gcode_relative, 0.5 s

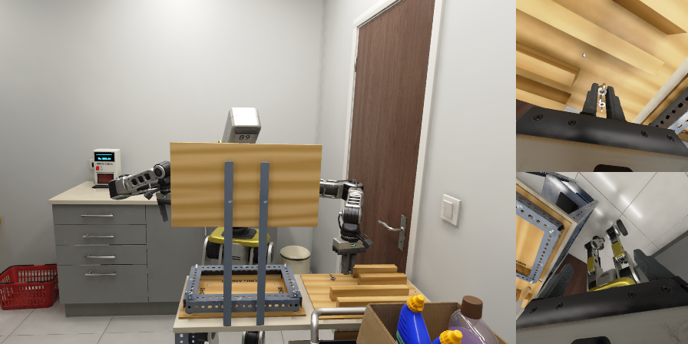R 280 -181 194, -11 16 -98, -39 -92 -11, 110. L 297 501 71, 1 0 -100, 47 -88 0, 15. Base. Camera 1503 411 631, -96 -20 -17, -21 98 3

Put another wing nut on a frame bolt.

T2 G91 G1 X13.6 Y-93.8 Z48.9 A-0.3 B0.2 C-11.1 S0.0
